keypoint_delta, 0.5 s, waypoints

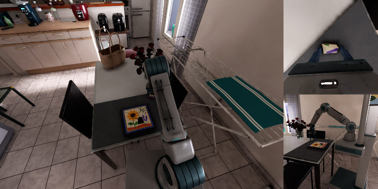R 94 706 640, 0 100 0, 93 0 -38, 64. Base. Camera 1490, 0 74 68, 100 0 0

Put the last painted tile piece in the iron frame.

R500506500500500500501500500 B500500500
